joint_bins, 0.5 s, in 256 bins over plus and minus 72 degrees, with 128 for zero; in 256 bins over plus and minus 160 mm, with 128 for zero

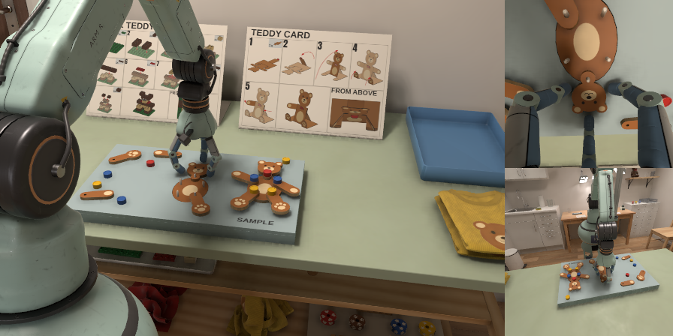R joints 11 44 93 3 35 -68, 509 -106 52, 0 0 -100, 58 81 0, 64, tips 0 -39 146, 35 21 146, -35 21 146. Torso joints 275. Base. Camera -500 -330 657, 86 8 -51, 10 -99 1

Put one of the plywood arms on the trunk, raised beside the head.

128 121 129 128 134 128 115 128 127 128 128 127 128 128 128 128 128 128 128 128
